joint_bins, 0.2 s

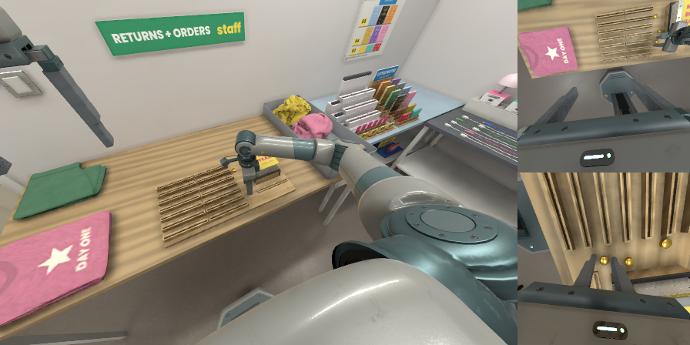R joints 55 40 -67 107 -116 96 -11, 557 -213 829, 0 0 -100, 95 -31 0, 37. L joints 122 37 -85 112 -56 102 -100, 461 155 1279, 0 0 -100, 0 -100 0, 128. Torso joints 740. Base. Camera 125 -37 1463, 59 -31 -75, -46 -89 0

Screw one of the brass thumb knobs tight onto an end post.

128 128 128 128 128 128 128 31 128 128 128 128 128 128 128 255 128 128 128 128
